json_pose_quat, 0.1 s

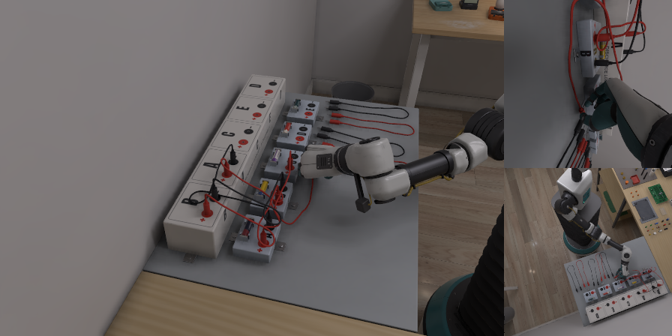R 627 -298 841, -24 -67 -70, 94 -34 0, 5, tips 15 32 124, 16 62 125, 6 43 74, -10 41 65, -21 39 59. Base. Camera 1049 501 1576, -24 -74 -63, -95 33 -2
{"arm": {"position": [0.627, -0.298, 0.841], "rotation": [0.222, 0.754, 0.532, -0.314], "gripper": 0.005, "thumb": [0.015, 0.032, 0.124], "index": [0.016, 0.062, 0.125], "middle": [0.006, 0.043, 0.074], "ring": [-0.010, 0.041, 0.065], "little": [-0.021, 0.039, 0.059]}, "base": [0.000, 0.000, 0.000]}

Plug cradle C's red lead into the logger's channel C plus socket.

{"arm": {"position": [0.627, -0.298, 0.831], "rotation": [0.222, 0.755, 0.532, -0.314], "gripper": 0.000, "thumb": [0.016, 0.042, 0.121], "index": [0.017, 0.053, 0.122], "middle": [0.007, 0.043, 0.073], "ring": [-0.010, 0.041, 0.064], "little": [-0.021, 0.040, 0.058]}}
